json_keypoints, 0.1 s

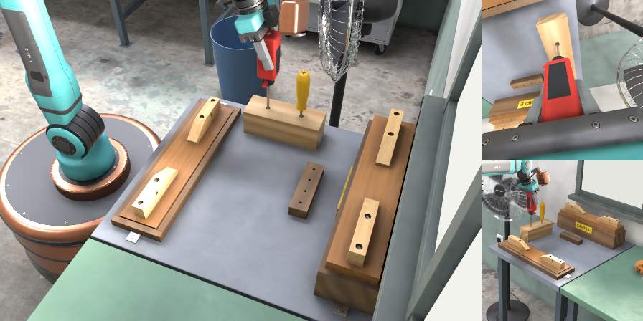R 669 165 217, 35 6 -93, -17 99 0, 42. Camera 1087 -575 800, -39 56 -73, 84 54 -3
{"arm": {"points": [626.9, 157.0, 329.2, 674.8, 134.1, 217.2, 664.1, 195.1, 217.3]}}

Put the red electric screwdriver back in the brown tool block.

{"arm": {"points": [626.6, 157.1, 297.4, 673.6, 139.2, 185.4, 664.7, 190.1, 185.4]}}
